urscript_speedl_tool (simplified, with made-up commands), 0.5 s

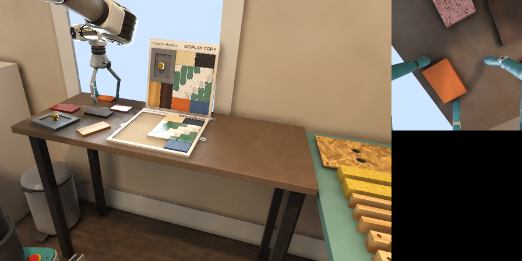R -416 454 1157, -1 100 -4, -96 -2 -27, 110, tips 0 -61 200, 53 31 199, -53 31 200. Base. Camera 477, 2 47 88, 100 -5 0

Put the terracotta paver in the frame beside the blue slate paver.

speedl(in_tool([0.000, 0.000, 0.012, 0.00, 0.00, 0.00]), a=5)
rq_move(97)
set_thumb([0.000, 0.004, 0.000])
set_index([-0.005, -0.003, -0.001])
set_middle([0.004, -0.002, 0.000])
set_base([0.000, 0.000, 0.000])
